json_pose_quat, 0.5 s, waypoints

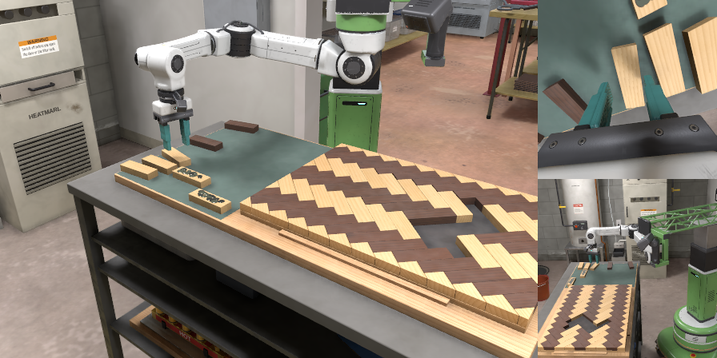R 595 -485 78, 0 0 -100, 72 -69 0, 46. Base. Camera 1833 -21 618, -88 -15 -45, -16 99 -2
{"arm": {"position": [0.595, -0.485, 0.078], "rotation": [0.001, -0.920, -0.392, -0.002], "gripper": 0.046}, "base": [0.000, 0.000, 0.000]}

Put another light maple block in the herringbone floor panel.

{"arm": {"position": [0.596, -0.493, 0.076], "rotation": [0.001, -0.916, -0.402, 0.001]}}
